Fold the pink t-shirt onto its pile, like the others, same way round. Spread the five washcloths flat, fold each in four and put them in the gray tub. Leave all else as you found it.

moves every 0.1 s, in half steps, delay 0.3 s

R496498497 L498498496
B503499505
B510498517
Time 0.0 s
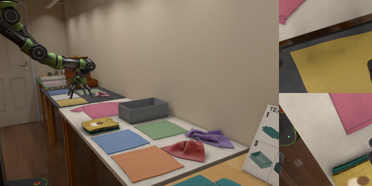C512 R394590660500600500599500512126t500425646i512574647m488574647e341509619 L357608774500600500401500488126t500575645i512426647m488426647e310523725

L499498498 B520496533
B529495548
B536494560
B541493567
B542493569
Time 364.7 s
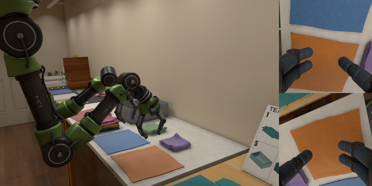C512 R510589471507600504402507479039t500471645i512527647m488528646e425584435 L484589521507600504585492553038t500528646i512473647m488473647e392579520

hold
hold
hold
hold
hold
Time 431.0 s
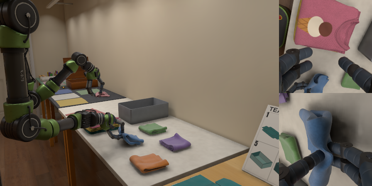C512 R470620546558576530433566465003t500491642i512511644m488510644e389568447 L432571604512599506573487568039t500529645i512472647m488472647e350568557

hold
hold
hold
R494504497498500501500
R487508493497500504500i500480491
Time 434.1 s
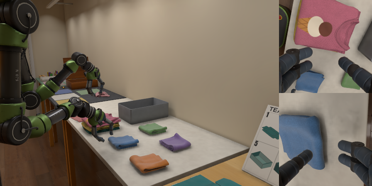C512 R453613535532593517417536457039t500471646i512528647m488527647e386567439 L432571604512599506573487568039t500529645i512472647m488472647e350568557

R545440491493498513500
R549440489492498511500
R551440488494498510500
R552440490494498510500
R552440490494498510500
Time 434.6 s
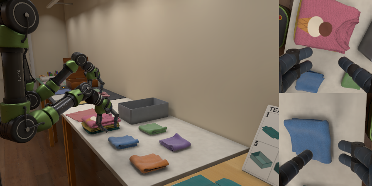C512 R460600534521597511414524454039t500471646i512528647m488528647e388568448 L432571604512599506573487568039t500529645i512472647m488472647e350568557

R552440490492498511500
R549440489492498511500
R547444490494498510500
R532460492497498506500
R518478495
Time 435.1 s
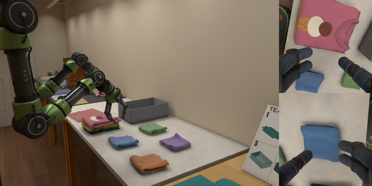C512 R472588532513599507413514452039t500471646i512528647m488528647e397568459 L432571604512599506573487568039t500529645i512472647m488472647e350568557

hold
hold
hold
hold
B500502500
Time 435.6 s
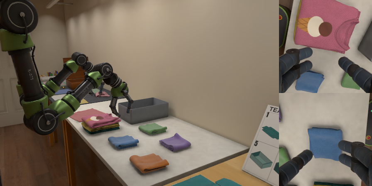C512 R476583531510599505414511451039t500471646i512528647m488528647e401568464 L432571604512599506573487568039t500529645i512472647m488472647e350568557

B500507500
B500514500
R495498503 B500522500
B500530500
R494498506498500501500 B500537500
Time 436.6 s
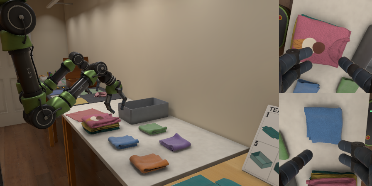C512 R465583552509599505414510451039t500471646i512528647m488528647e391568485 L421571625512599507572487568039t500529645i512472647m488472647e338568577

B499565501
B500567500
B500568500
B499569501
B499569501
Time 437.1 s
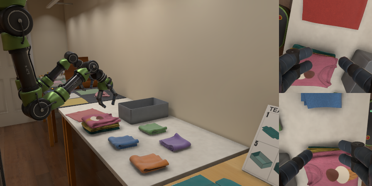C512 R449583582509599505414510451039t500471646i512528647m488528647e375568515 L405571655512599507572487568039t500529645i512472647m488472647e323568607

B500567501
B500565500
B499562500
B499558500
B500553501
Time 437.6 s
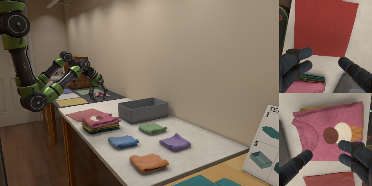C512 R432583615509599505414510451039t500471646i512528647m488528647e358568547 L387571688512599506572487568039t500529645i512472647m488472647e306568640

B500548501
B500543500
B500537500
B500530500
B500522501
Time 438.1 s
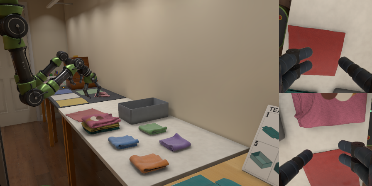C512 R418583640509599505414510450039t500471646i512528647m488528647e345568572 L374572712512599506572487568039t500529645i512472647m488472647e292568664

B500514500
B500507500
hold
hold
hold
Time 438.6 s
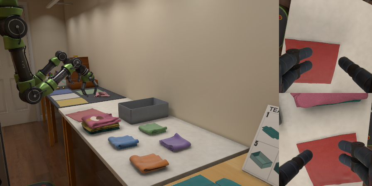C512 R413583649509599505414510450039t500471646i512528647m488528647e340568582 L369571722512599506572487568039t500529645i512472647m488472647e287568674

hold
hold
R498508513498498501500 L509518488499502503500
R500516525498494501500 L521538472497504504500
R500522534497492504500 L530552463498506505500
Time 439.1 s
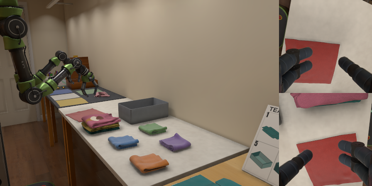C512 R414583649509599505414510450039t500471646i512528647m488528647e340568582 L369571722512599507572487568039t500529645i512472647m488472647e287568674

R502524538497492504500 L533556459498508505500
R500524538497492504500 L533558459497508506500
R500524537499492503500 L531558460497508506500
R500522537499492503500 L531556460497506506500
R499522535499494503500 L530552463497506504500
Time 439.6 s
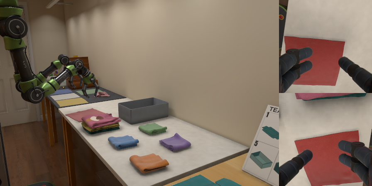C512 R414587656507600503416507446039t500471646i512528647m488528647e342567585 L375582715508600505575491565039t500529645i512472647m488472647e287568673

R498516526498496501500 L521536472
L510518485498502501500
hold
hold
hold
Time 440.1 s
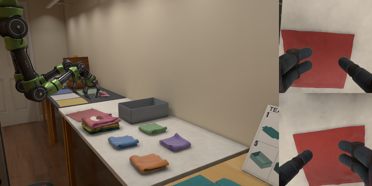C512 R414591662505600502418505443039t500471646i512528647m488528647e345566589 L381591709505600503578495562039t500529645i512472647m488472647e288568673

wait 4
R498498496
hold
hold
hold
R498528501501498502500 L498528496
R497556506499498503500 L497556495499500503500
R495578507497496504500 L494580494
R494582510497496504500 L494584494497502504500
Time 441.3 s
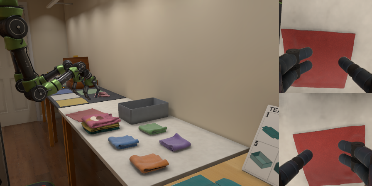C512 R414592662505600502418505443039t500471646i512528647m488528647e344566588 L381592708505600502578495562039t500529645i512472647m488472647e287568672

R493584508 L494584494497500504500
R493584508499498503500 L494584494
R493584508499498503500 L493584492499500503500
R496582509499496503500 L493582492499500503500
R497568506499498503500 L496568493
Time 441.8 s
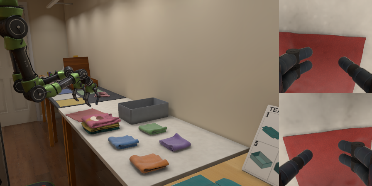C512 R413608664502600500420502441039t500471646i512528647m488528647e343567587 L380608707502600501578498562039t500529645i512472647m488472647e284568671

R497552504 L498552496
R497542499 L499542498500500500500
R497536499 L497536499
R498528496 L497528499
R499520498 L499520498
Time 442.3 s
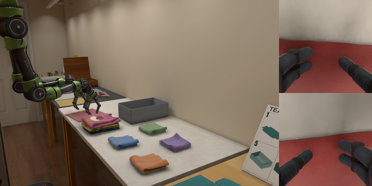C512 R412624666500600499420500440039t500471646i512528647m488528647e344566588 L380624706500600500578500562039t500529645i512472647m488472647e283568671

R499512498 L499514498
R499510498 L499510498
R499508498
hold
Rt500499500 Lm500499500
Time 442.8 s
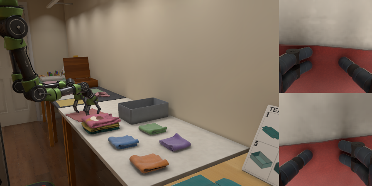C512 R412629665500600500420500440039t500471646i512528647m488528647e344566588 L380629706500600500578500562039t500529645i512472647m488472647e283568671

Lt500501500
hold
Rt500498500
Rt500503499i500497499m500497499 Lt500496500i500503500m500503500
Rt500510497i500492498m500492498 Lt500486497i500510498m500510498
Rt500517495i500487497m500487497 Lt500478492i500517495m500517495
Rt500518494i500486497m500486497 Lt500479492i500518495m500517495
Rt500511497i500491498m500491498 L497504499t500490497i500510498m500510498
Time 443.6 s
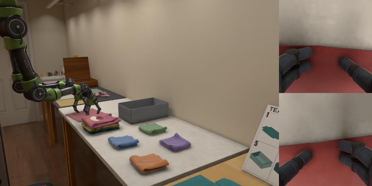C512 R412629666500600500420500440037t500472645i512527646m488527646e344566588 L380629706500600500578500562037t500527645i512473646m488473646e283568671

Rt500502500i500497500m500497500 Lt500501502i500502501m500502501
Rt500497503i500500502m500500502 Lt500505504i500498502m500498502
Rt500496503i500502502m500502502 Lt500505503i500497502m500497502
Rt500493503i500505502m500505502 Lt500508504i500494503m500494503
Rt500490503i500509502m500509502 Lt500511503i500490503m500490503
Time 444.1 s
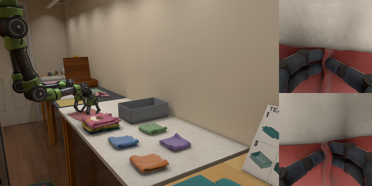C512 R412629665500600500420500440007t500489640i512514643m488514643e344566588 L380629706500600500578500562004t500509640i512488643m488488643e283569671

Rt500489503i500509502m500509502 Lt500512503i500489503m500489503
Rt500490502i500509502m500509502 Lt500511502i500489502m500489502
Rt500492502i500508502m500508502 Lt500508502i500491502m500491502
Rt500493502i500507502 Lt500506501i500492502m500492502
Rm500505502 Lt500505501i500493502m500493502
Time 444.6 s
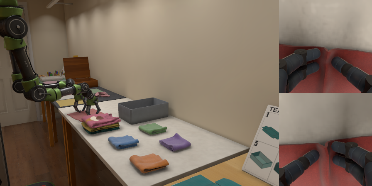C512 R413629666500600500420500440023t500479645i512520645m488520645e344566588 L380629706500600500578500562022t500521645i512481645m488481645e283568671

Rt500504499i500498500m500498500 Lt500497499i500500501m500501500
Rt500516495i500489497m500489497 Lt500487496i500509498m500509498
Rt500525490i500481494m500481494 Lt500478491i500516495m500516495
Rt500524490i500481494m500481494 Lt500478490i500518494m500518494
Rt500512495i500489497m500489497 Lt500488496i500511497m500511497
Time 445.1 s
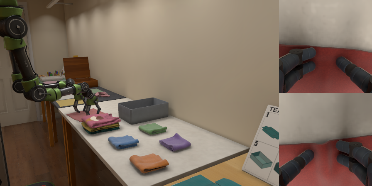C512 R413629666500600500420500440031t500475645i512523646m488523646e344566588 L380629706500600500578500562028t500523645i512478646m488478646e283568671

Rt500502500i500496500m500497500 Lt500499502i500503501m500503501
Rt500501501i500498501m500498501 Lt500500502i500501501m500501501
Rt500497503i500502502m500502502 Lt500505504i500497502m500497502
Rt500489505i500507503m500508503 Lt500508504i500495502m500494502
Rt500488505i500508503m500509503 Lt500509504i500493503m500493503
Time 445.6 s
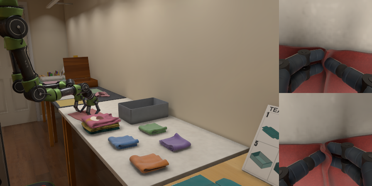C512 R412629665500600500420500440002t500491641i512511643m488510643e344566588 L380629706500600500578500562001t500507640i512490643m488490644e283569671

Rt500496502i500503502m500503502 Lt500504502i500497502m500497502
Rt500507498i500495499m500495499 Lt500496499i500502500m500503500
Rt500517493i500488496m500487496 Lt500490496i500507498m500508498
Rt500519491i500486494m500485494 Lt500488495i500508497m500509497
Rt500520489i500484493m500483493 Lt500484492i500513495m500513495
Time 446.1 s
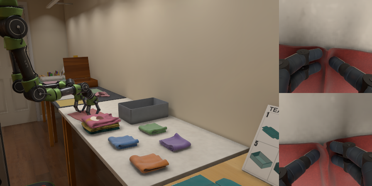C512 R412629666500600500420500440015t500483645i512515646m488515646e344566588 L380629706500600500578500562009t500514644i512487645m488487645e283568671

Rt500518490i500486494m500486494 Lm500512495
Rt500522487i500482492m500482492 Lt500479487i500517492m500518491
Rt500524486i500481491m500482491 Lt500477486i500519491m500519490
hold
Rm500482491
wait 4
R499484498503500496500 L500484500501500497500
R500466500504500495500 L501468502502500495500
R500452500505502493500 L502452504503500494500
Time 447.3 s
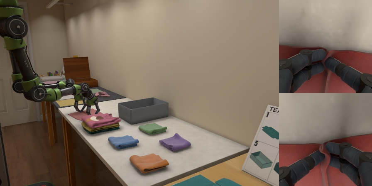C512 R412629665500600500420500440000t500491642i512509644m488508644e344566588 L380629706500600500578500562000t500507642i512492644m488492644e283568671

R500446500505502493500m500481491 L501446502505500493500
R499446498502502492500 L503444501505500493500
R499446498502502492500t500524485 L503446501505500493500
R499446498502502492500i500481491 L504446503504500491500
R502448499505502493500 L505448504504500491500
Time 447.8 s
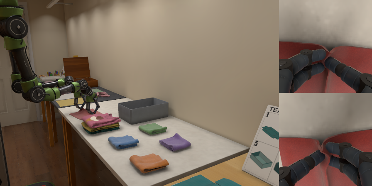C512 R413620666505600503420505440000t500491642i512508644m488508644e342567586 L380621707505600502578495562000t500507642i512492644m488492644e281569671

R506454503506502490500 L511454508506502490500
R512460505508504489500 L519460510508504489500
R517466507508504486500 L526464513508506486500
R520466507508506486500 L529468516508506486500
R518468508508506486500 L529468516508506486500
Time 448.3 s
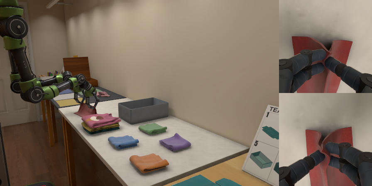C512 R414610666511599506420513442000t500491642i512508644m488508644e341567585 L383610708512599506578487561000t500507642i512492644m488492644e280569670

R518468508508506485500 L529468516508506486500
R518468508509506484500 L529466516508506486500
R518468508509506484500 L529466516510506485500
R520468507510506485500 L529466516510506485500
R521470509508506486500 L531470515508506485500m500519491
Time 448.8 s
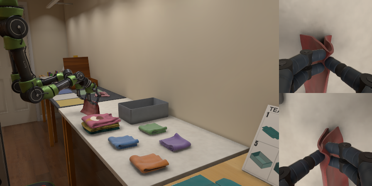C512 R419603668522597511419525446000t500491642i512508644m488508644e340567585 L389603712522597511579476556000t500507642i512492644m488492644e282569671

R524482510508506486500 L534482516508504486500
R527494512508504486500 L535496518508504486500
R528506514509504488500 L537506518508504486500
R528508514509504488500 L538510520508504486500t500477486
R528510514508504486500 L538510520509504488500
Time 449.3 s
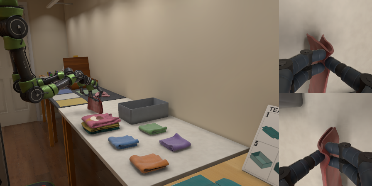C512 R424598671533593516420536452000t500491642i512508644m488508644e340567585 L397598716532593517578464551000t500507642i512492644m488492644e284568672

R530510513508504486500 L538510520509504488500
R530510513508504486500 L538510520509504488500
R527512512509504488500 L535510518508504486500
R509516504506502490500 L516516509
R493522495505502493500 L494524497503502494500
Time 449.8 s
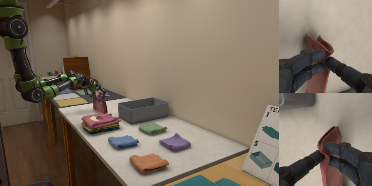C512 R431601674541589521423546457000t500491642i512508644m488507644e342567586 L406601721541589521576454546000t500507642i512492644m488492644e288568673

R477528487 L478528489502500495500
R474528485503500496500 L471530484502500495500
R471528484503500496500 L474528485502500495500
R471530484503500496500 L472530486503500496500
R469530485 L471530484
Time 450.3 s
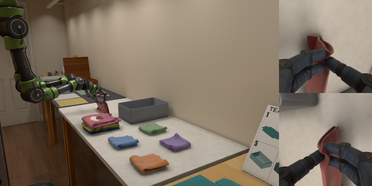C512 R430606674546586523424551459000t500491642i512508643m488507644e340567584 L406606721546586523574449544000t500507642i512492644m488492644e286568672

R465530482 L464530481
R462528480 L462528480
R461528478 L459528479
R461528478 L459528479
R461530478 L459528479
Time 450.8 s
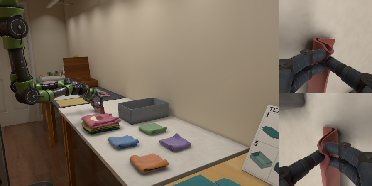C512 R423612671547585524425553460000t500491642i512508643m488507644e335568579 L399612717547585524573447544000t500508642i512493643m488492644e278569670

R461528478 L459528479
R461526478498500501500 L462526480499500503500
R459524479499500503500 L461526478
R461524478497500504500 L462524480499500503500
R461524478497500504500 L459524479499500503500
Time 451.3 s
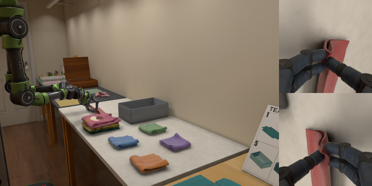C512 R415618666547585524425553460000t500491642i512508643m488507644e331569573 L391619713547585524573448544000t500508642i512493643m488492644e270568667

R462522480 L463522482497500504500
R474516485499500503500 L472516486
hold
hold
hold
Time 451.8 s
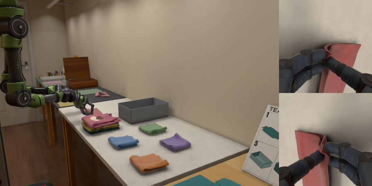C512 R407623662545586523424550459000t500491642i512508643m488507644e328568567 L383624709545587523574450544000t500507642i512493644m488492644e264567666

hold
hold
R494502497 L494502497502500499500
R491504496501500497500 L490504494
R487508493 L487508493
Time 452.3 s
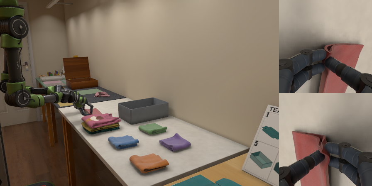C512 R407624662544587523424550459000t500491642i512508643m488507644e328568567 L383624709544587523575450545000t500507642i512493644m488492644e263567666

R487508493 L487508493501500497500
R489508492502500499500 L488508495
R489508492t500524486i500483492m500483492 L488508495501500497500t500478487i500517492m500518491
R490504494t500522487 L490504494t500480489i500515493m500516492
R491500496500500500500t500522488i500484493m500484493 L491502496500500500500t500481490i500514494m500515493
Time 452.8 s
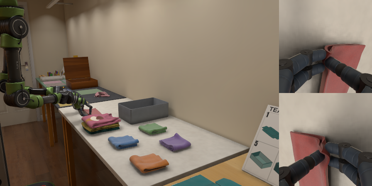C512 R405625661545586523424551459000t500491642i512508643m488507644e328568566 L381626708545586523574449544000t500507642i512493644m488492644e261567665

R494498497498500501500t500516492i500489496m500489496 L494498497499500503500t500487494i500509497m500510496
R495498496t500502499i500501500m500501500 L495496498t500501500i500498501m500499500
R495498496499500503500t500492502i500509502m500509502 L495496498499500503500t500510503i500491502m500491502
R495496496499500503500t500490503i500510503m500511503 L495496498499500503500t500511503i500490502m500490502
R494496497499500503500t500486503i500514502m500514502 L495496496t500515503i500487502m500486502
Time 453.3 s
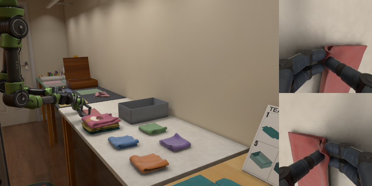C512 R403626660545586523424550459001t500490643i512508644m488508644e327568565 L379626707545586523574450544000t500508642i512492644m488492644e260566665

R494496497499500503500t500492501i500508501m500508501 L495496496499500503500t500508501i500492501m500492501
R488496495497500504500i500504500m500504500 L489496492497500504500i500496500
R481496490498500505500 L481496490497500506500i500499500
R475494488497500506500 L474496487497500506500
R472496486497500506500 L472496486497500506500
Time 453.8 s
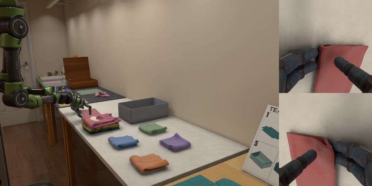C512 R402626660543588522423548458027t500477645i512522647m488522647e327568564 L378626706543587522575452545026t500522645i512479646m488479647e260566665

R472494486497500506500 L472494486497500506500
R472496486497500506500 L472496486497500506500t500501500i500499500
R474496485497500506500 L474494485497500506500
R477494487497500506500t500498500i500502500m500502500 L474494487497500506500t500502500i500497500m500498500
R486478492494500510500 L486478492494500510500t500502500
